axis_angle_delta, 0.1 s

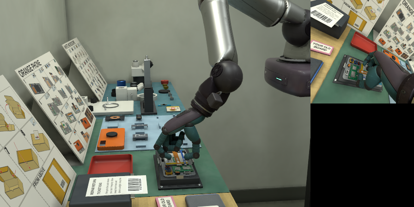R 495 321 40, 1 6 -100, 98 -19 0, 17, tips 17 24 107, 17 69 108, 7 43 74, -10 40 66, -21 39 59. Base. Camera 589 1148 406, -5 -97 -25, -100 6 -2

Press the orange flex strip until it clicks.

position: -0.1 -1.0 -0.1; rotation: -0.05 0.03 -1.00 19.1; gripper: 1.7; thumb: 0.0 0.0 -0.1; index: 0.0 0.0 0.0; middle: 0.0 0.0 0.0; ring: 0.0 0.0 -0.1; little: 0.1 0.0 -0.1
base: 0.0 0.0 0.0
